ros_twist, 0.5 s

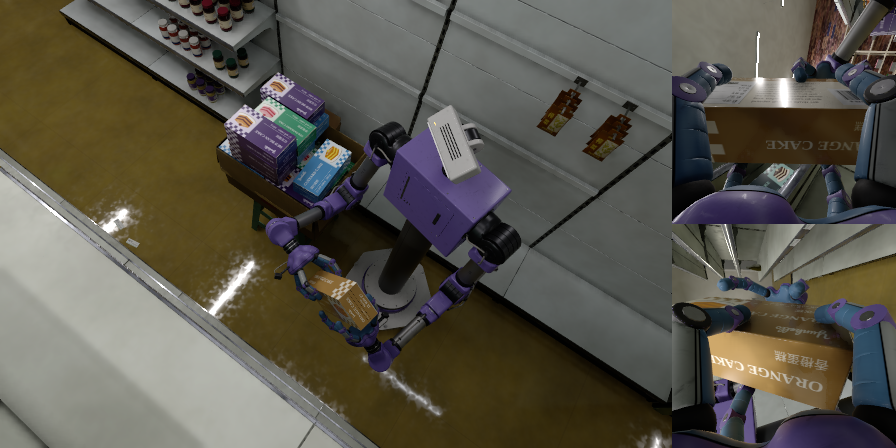R 504 -42 1042, -5 95 -30, -69 -25 -68, 117, tips 0 -71 179, 68 -2 179, -2 66 179, -65 2 178. L 499 61 1058, 4 -80 59, -69 -45 -57, 176, tips 0 98 179, 98 0 179, 0 -98 179, -98 0 179. Camera 803 263 2510, -31 -29 -91, -76 65 5

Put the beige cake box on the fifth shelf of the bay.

right_twist: {linear: {x: 0.000, y: 0.000, z: 0.000}, angular: {x: 0.00, y: 0.00, z: 0.00}}
right_gripper: {position: 0.102}
right_thumb: {thumb_x: 0.000, thumb_y: 0.000, thumb_z: 0.000}
right_index: {index_x: 0.000, index_y: 0.000, index_z: 0.000}
right_middle: {middle_x: 0.000, middle_y: 0.000, middle_z: 0.000}
right_ring: {ring_x: 0.000, ring_y: 0.000, ring_z: 0.000}
left_twist: {linear: {x: 0.000, y: 0.000, z: 0.000}, angular: {x: 0.00, y: 0.00, z: 0.00}}
left_gripper: {position: 0.142}
left_thumb: {thumb_x: 0.000, thumb_y: -0.028, thumb_z: 0.000}
left_index: {index_x: -0.043, index_y: 0.000, index_z: 0.000}
left_middle: {middle_x: 0.000, middle_y: 0.045, middle_z: 0.000}
left_ring: {ring_x: 0.045, ring_y: 0.000, ring_z: 0.000}
